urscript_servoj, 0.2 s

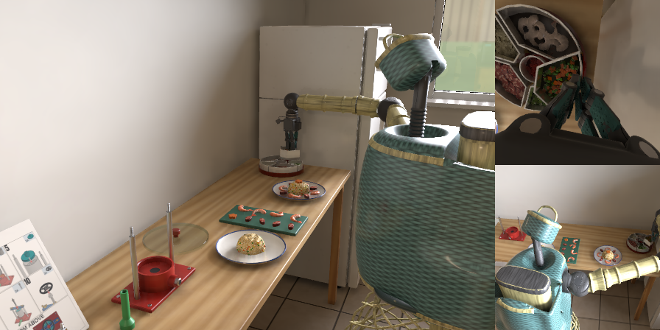R joints 116 64 62 73 -79 -89 -168, 791 -658 105, 0 -1 -100, -9 -100 1, 5. Torso joints 455. Base. Camera -231 1349 717, 52 -80 -30, -84 -54 0
servoj([2.0165, 1.1157, 1.0900, 1.2806, -1.3789, -1.5549, -2.9357])
rq_move(243)
set_torso([0.455])
set_base([0.000, 0.000, 0.0000])

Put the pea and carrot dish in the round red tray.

servoj([2.0194, 1.1190, 1.0899, 1.2841, -1.3784, -1.5569, -2.9352])
rq_move(255)
set_base([0.000, 0.000, -0.0002])
